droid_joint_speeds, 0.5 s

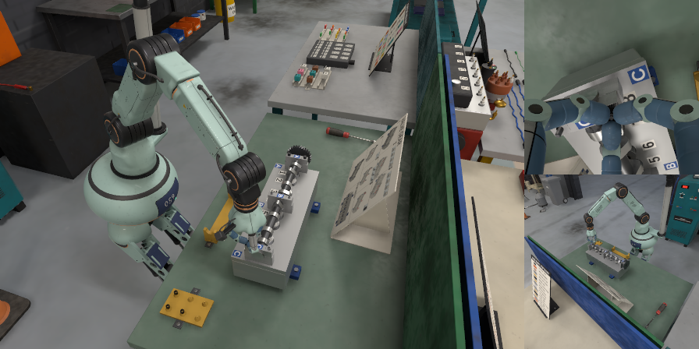R joints 26 27 91 4 55 -155, 468 -227 176, 0 0 -100, -61 79 0, 5, tips 0 -11 131, 9 5 132, -9 5 132. Torso joints 266. Base. Camera 714 -770 945, -26 70 -66, 94 33 -2

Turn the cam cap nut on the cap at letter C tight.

[0.00, 0.00, 0.00, 0.00, 0.00, 1.98, 0.99, 0.000, 0.011, -0.009, -0.011, -0.007, -0.014, 0.011, -0.008, -0.013, 0.000, 0.000, 0.000, 0.000]
